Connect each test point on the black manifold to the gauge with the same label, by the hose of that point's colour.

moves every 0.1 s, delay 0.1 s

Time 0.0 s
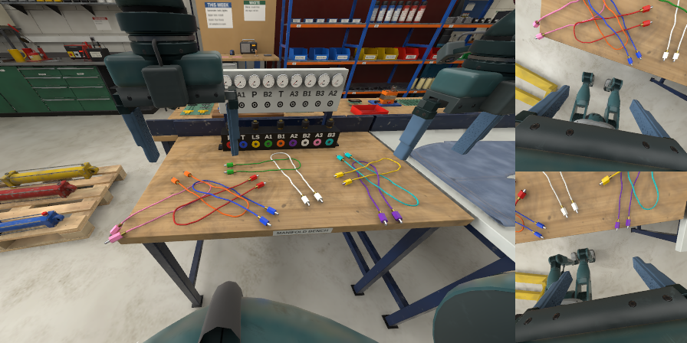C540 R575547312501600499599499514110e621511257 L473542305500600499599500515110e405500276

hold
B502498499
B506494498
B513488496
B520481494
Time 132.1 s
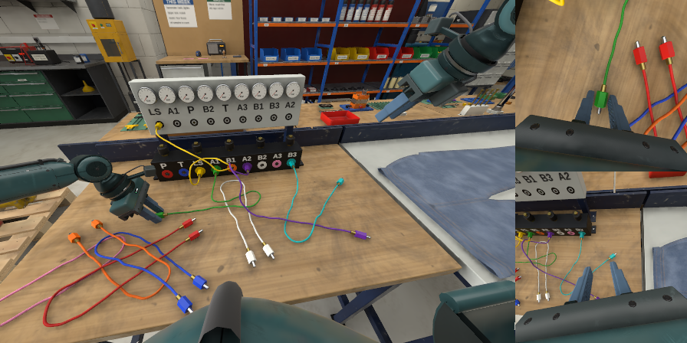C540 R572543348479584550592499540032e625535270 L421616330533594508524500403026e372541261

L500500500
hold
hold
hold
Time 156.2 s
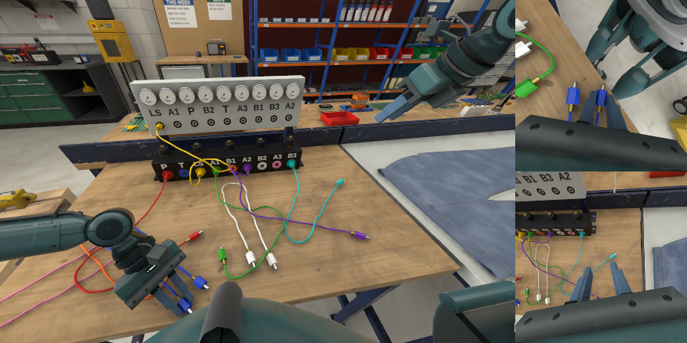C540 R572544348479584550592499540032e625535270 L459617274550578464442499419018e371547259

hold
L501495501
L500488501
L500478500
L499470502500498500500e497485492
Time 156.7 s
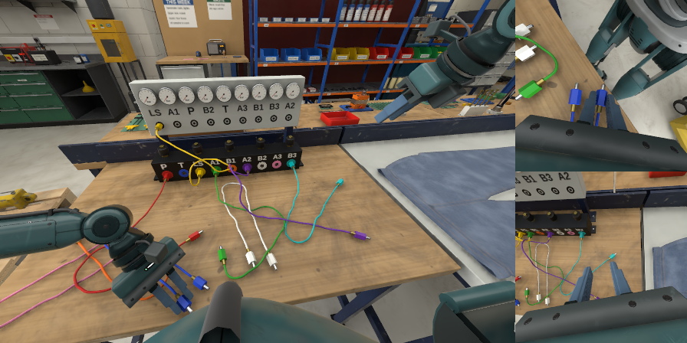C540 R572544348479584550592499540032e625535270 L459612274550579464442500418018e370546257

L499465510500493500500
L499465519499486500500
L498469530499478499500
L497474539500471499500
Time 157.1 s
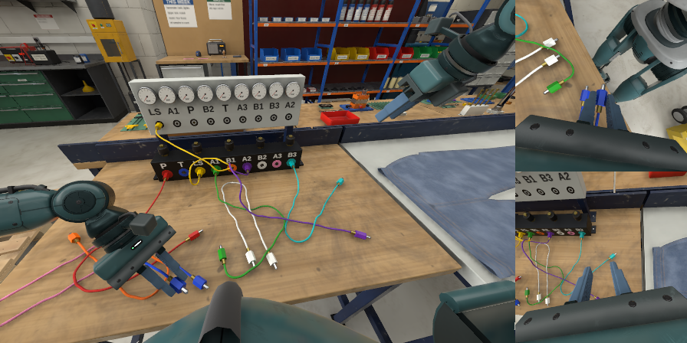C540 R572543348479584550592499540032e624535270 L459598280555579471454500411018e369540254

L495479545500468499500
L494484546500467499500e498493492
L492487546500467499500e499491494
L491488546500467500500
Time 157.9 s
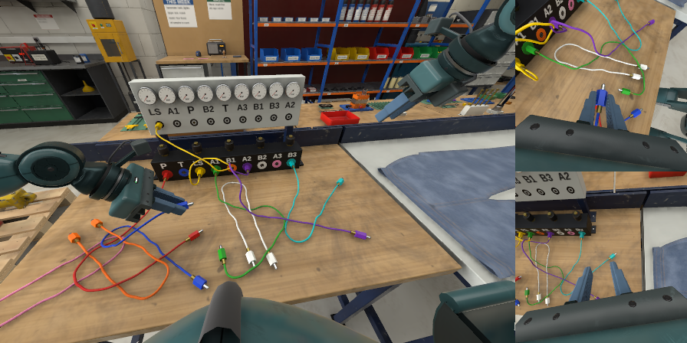C540 R572543348479584550592499540032e625535270 L451585320555578531550500413018e368534250

L483490543500467500500
L482490542500467500500
L480491541500466499500
L479491540500466499500
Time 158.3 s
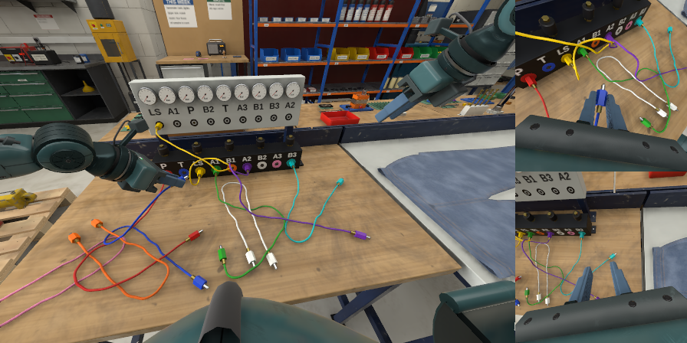C540 R572543348479584550592499540032e625535270 L444582336537578551580500440018e370529254

L478490538500466500500
L477490537501467500500e517485522
L478492534501468500500
L479497530500471500500
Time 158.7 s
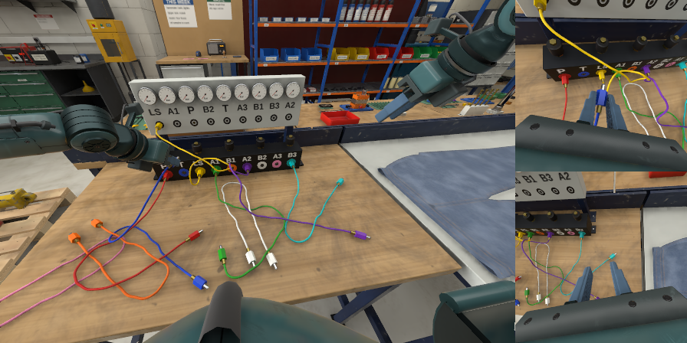C540 R572543348479584550592499540032e625535270 L435578351510577563599500484018e376523263

L484508524500477499500
L489520518500485499500
L494533512500492500500e508511515
L497540509e506515513
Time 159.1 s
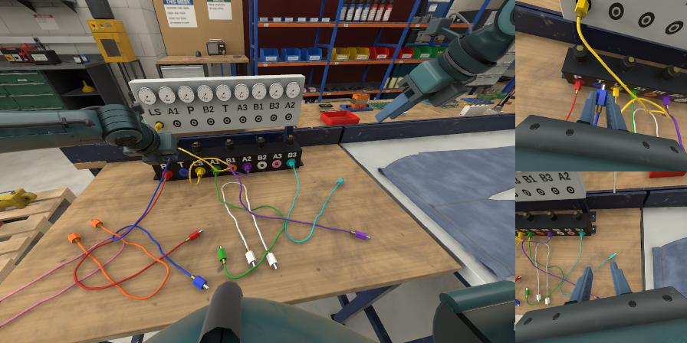C540 R572543348479584550592499540032e625535270 L429583361492577563599500513018e383523271

L499544507e505518512
L500543506e504520511
L499540506e504519510
L500534505e505516509
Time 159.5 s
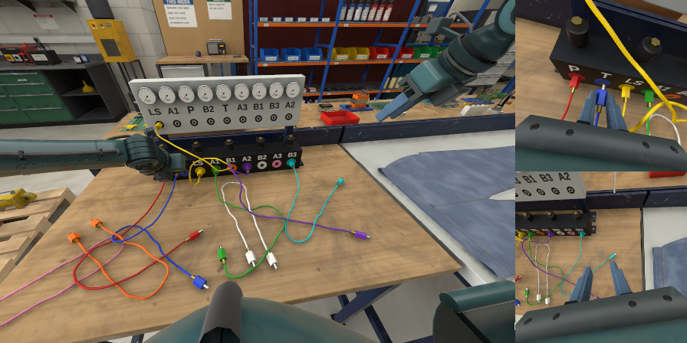C540 R572543348479584550592499540032e625535270 L428601364490577563599500515018e385530277

L500523503
L500513502
L500504501
hold
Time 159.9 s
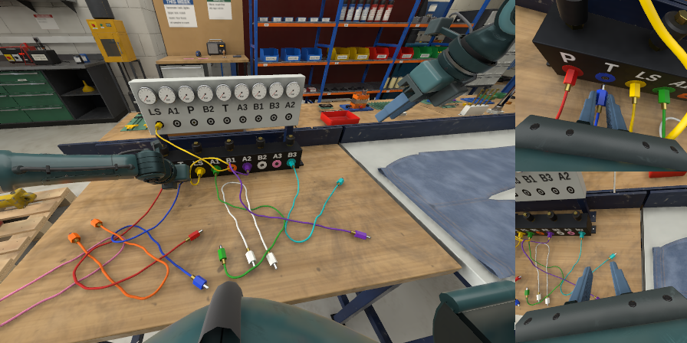C540 R572543348479584550592499540032e625535270 L428609365490577563599500514018e387535280

L500500500
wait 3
L500500501
L500499503500499499500
L499499507
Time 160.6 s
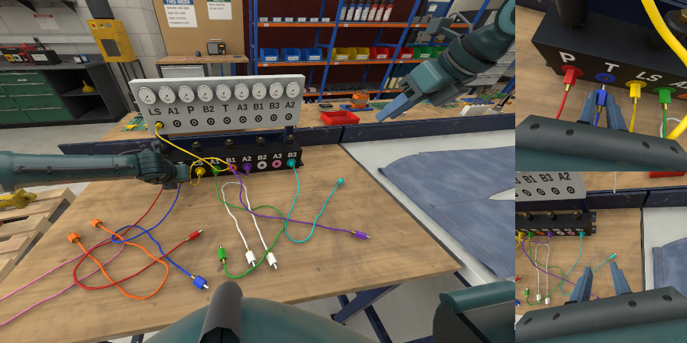C540 R572543348479584550592499540032e625535270 L428609365490577563599500514018e387535280

L499499509
L499500509500499500500
L498500509
L498500510
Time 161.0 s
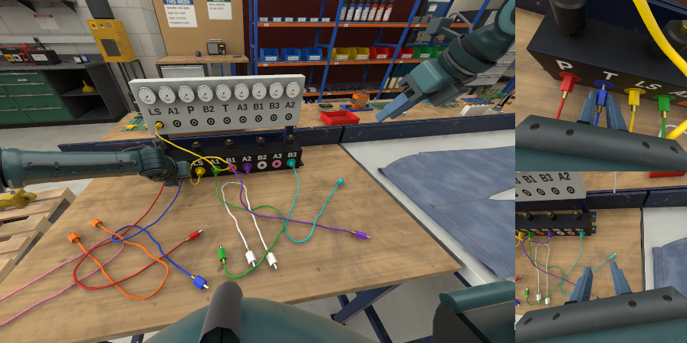C540 R572543348479584550592499540032e624535270 L428609369490577563599499516018e389536282

L498501512501500500500
L497502514502500501500
L497502515
L497502516503500500500
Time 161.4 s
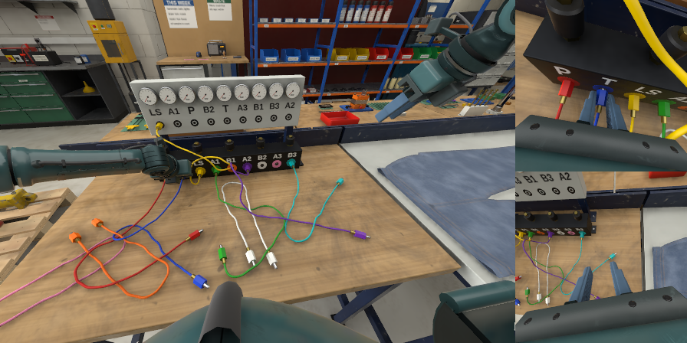C539 R572543348479584550592499540032e624535271 L427609372490577563599500516018e390536283

L497503515
hold
hold
hold
L498502510502500500500
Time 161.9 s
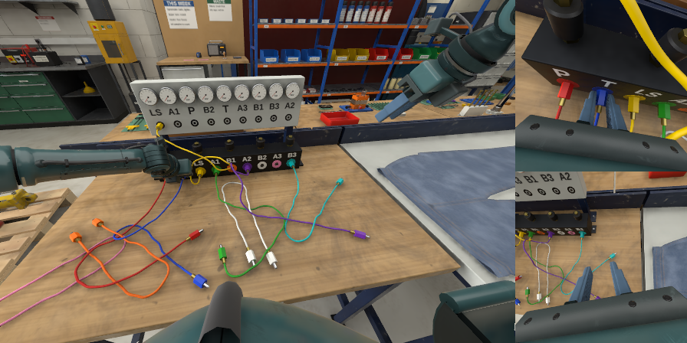C539 R572543348479584550592499540032e624535271 L427609373490577563599500516018e390537284

L498501505501500500500
L499501501
L500500497500500500500e499497499
L500500496e500497500
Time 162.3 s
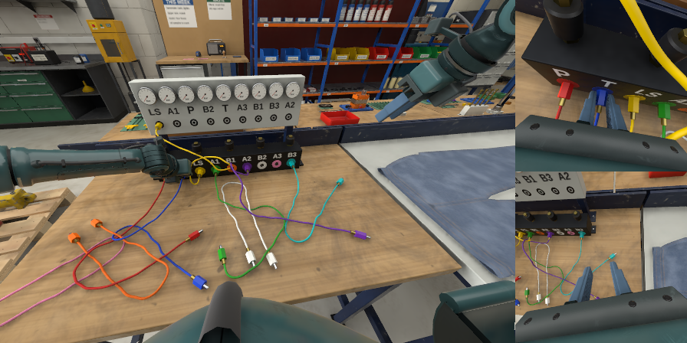C540 R572543348479584550592499540032e624535270 L427609371490577563599499516018e390536282

hold
hold
hold
L500500496499500500514
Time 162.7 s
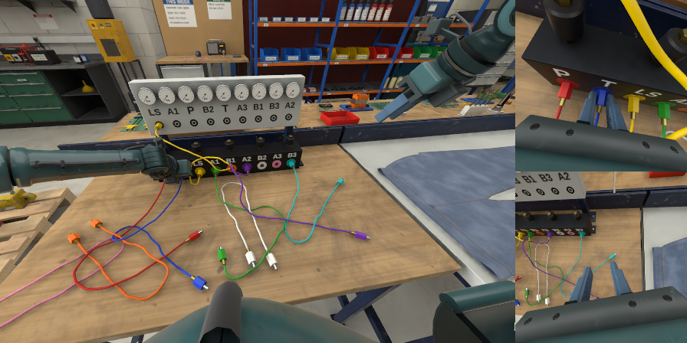C540 R572543348479584550592499540032e625535270 L427609371490576564599499516018e390536282

hold
hold
hold
hold
hold
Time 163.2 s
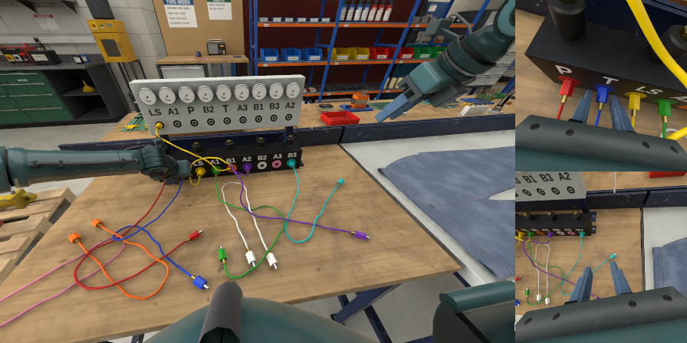C540 R572543348479584550592499540032e625535270 L427609370490577563599500516032e389536282

L501495497500500500494
L502490492
L502482486
L502476482500500501500
L503471480
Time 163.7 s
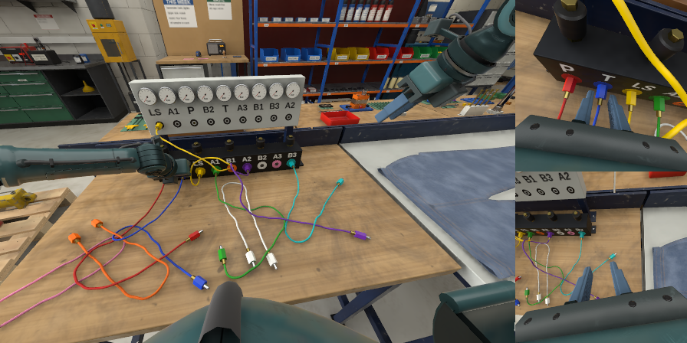C540 R572543348479584550592499540032e625535270 L428604366490577563599500516026e386533279

L503469479e491481485
L503468479e492479484
L503468479500501500500
L506473479500504500500
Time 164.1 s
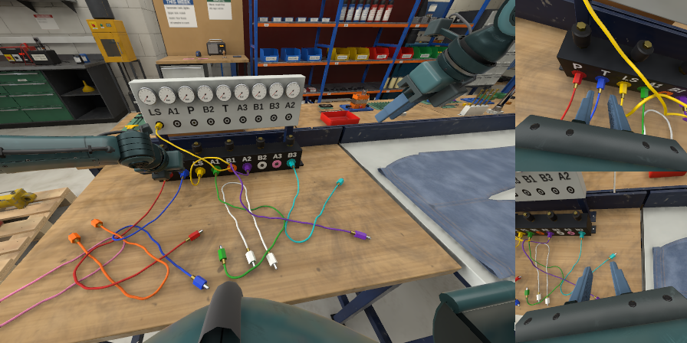C540 R572543348479584550592499540032e625535270 L429590358490577563599500516026e383525272

L510480477500509500500
L517494473500518500500
L524505468501525500500
L527515463502530500500e483509477
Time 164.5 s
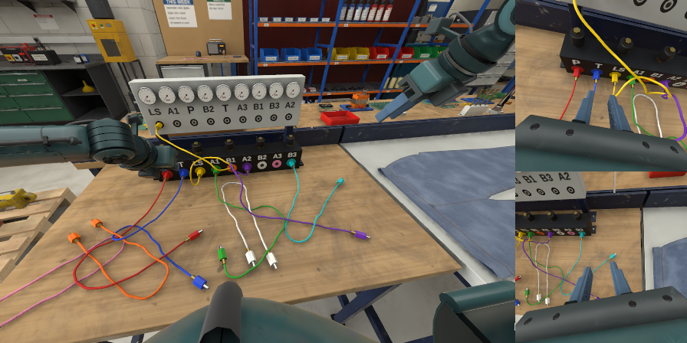C540 R572543348479584550592499540032e624535270 L433584349499577564600500502026e378524266

L529519459502532500500
L529520455501532499500
L528521453501532499500
L525522454501531499500e487519480
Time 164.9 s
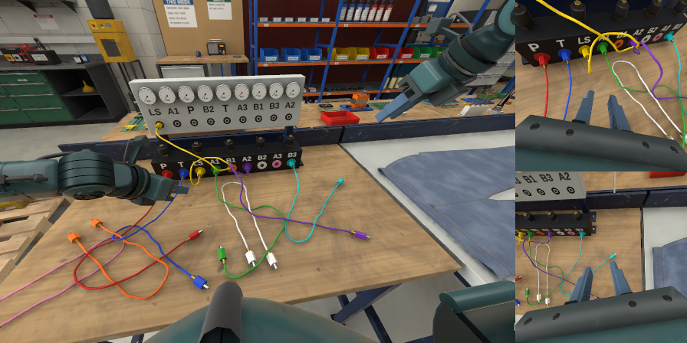C540 R572543348479584550592499540032e625535270 L445591332527575560591500459026e372528257

L522523458501527499500
L516524468501520499500
L510524480500513500500e498514499
L504519490500506500500e500513501
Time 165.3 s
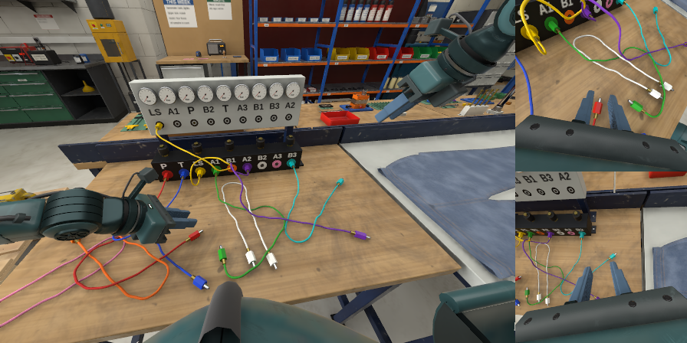C540 R572543348479584550592499540032e625535270 L454601315548574547569500428026e368535251

L501512497500502500500e500510501
L500505500e500505501
Le501504501
hold
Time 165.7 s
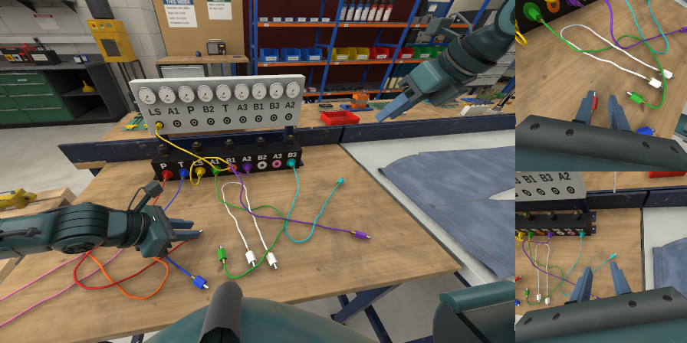C540 R572543348479584550592499540032e625535270 L455607313551574544565500424026e367540251

hold
hold
hold
L496505502500499500500
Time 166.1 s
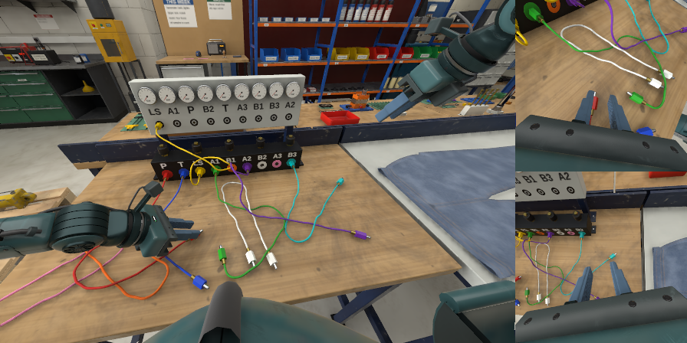C540 R572543348479584550592499540032e625535270 L455606313551574544565500424026e367540251

L493511504
L493518504
L496521502500499500500
L498518501
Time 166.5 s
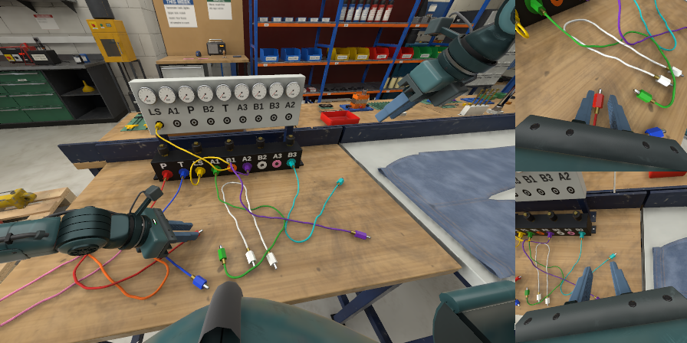C540 R572543348479584550592499540032e625535270 L453612314550574544566500425026e367541251

L500512500
hold
L500502500
hold
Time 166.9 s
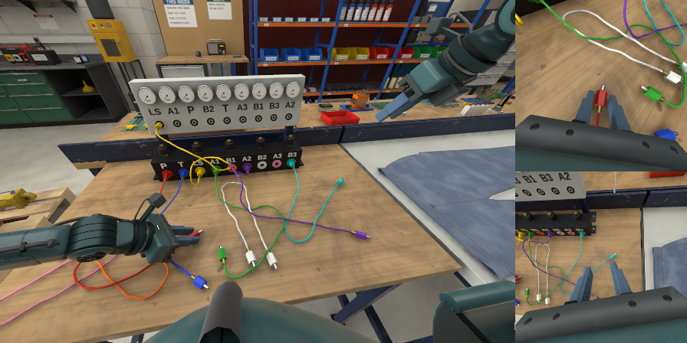C540 R572543348479584550592499540032e625535270 L453616314550574545566500425026e368545252

L499500500500500500474
L500500500
hold
hold
hold
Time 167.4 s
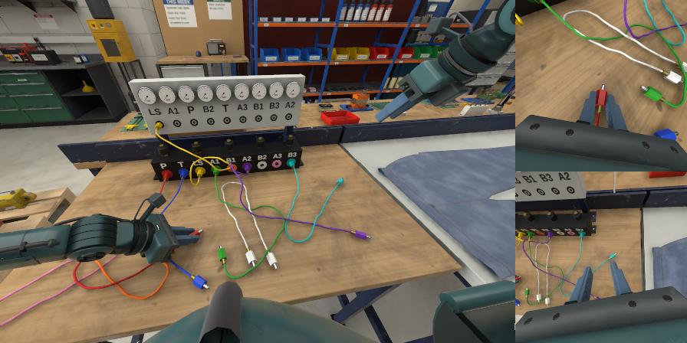C540 R572543348479584550592499540032e625535270 L453616314550574545566500425018e368545252

hold
L500495500
L500488500
L500477501
L499470503500499500500e499481495
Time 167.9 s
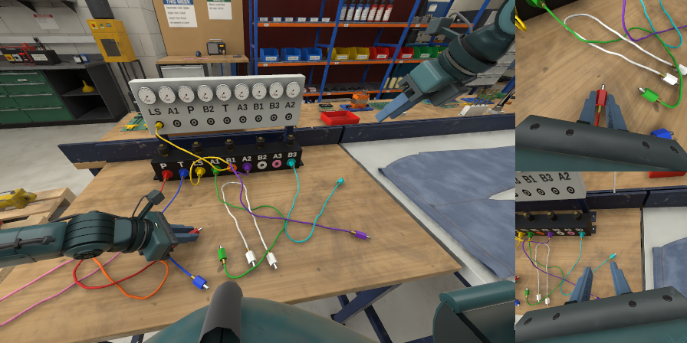C540 R572543348479584550592499540032e625535270 L453613314550574545567500425018e367543251

L499465511500495500500e501482499
L498464522500491500500e503484505
L496464536500486500500e507485514
L493465548501481499500e512484522
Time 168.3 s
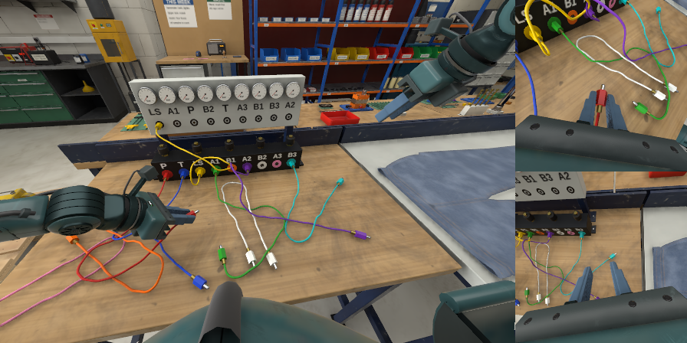C540 R572543348479584550592499540032e625535270 L452596323544574551575500434018e369535253

L492467554501478499500e515484527
L491467556501477499500e519483530
L491467556501476500500e522482531
L491466555502476500500e525483531
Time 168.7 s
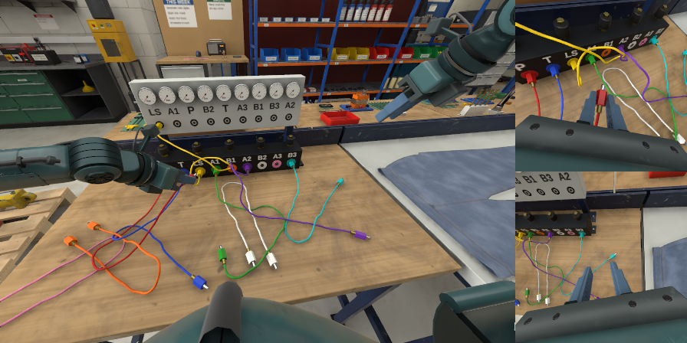C540 R572543348479584550592499540032e625535270 L449584343529573562591499458018e374530261

L490466555502476500500e527483530
L489466554502476500500e531483530
L489468553502477500500e534484529
L489472551502478500500e536487528
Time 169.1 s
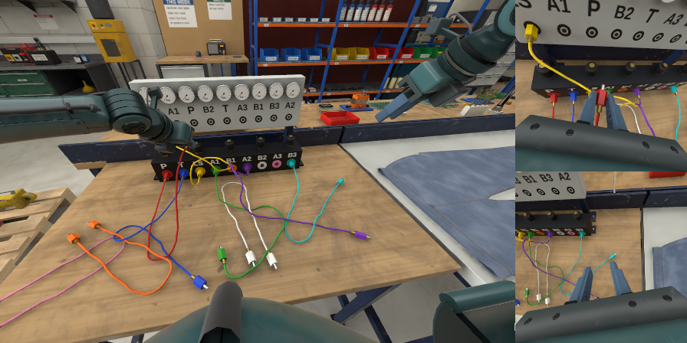C540 R572543348479584550592499540032e625535270 L445570365506572569600500491018e385522274

L490484547501483500500e534494526
L492498542501488500500
L493512535
L495518528
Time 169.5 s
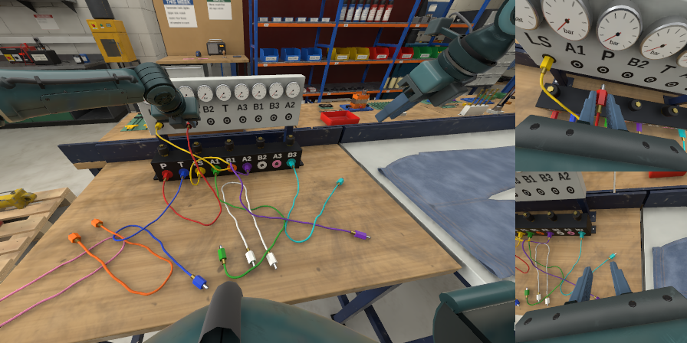C540 R572543348479584550592499540032e625535270 L441565384491571570599499514018e399520285

L496516517500500501500
L498510510
hold
hold
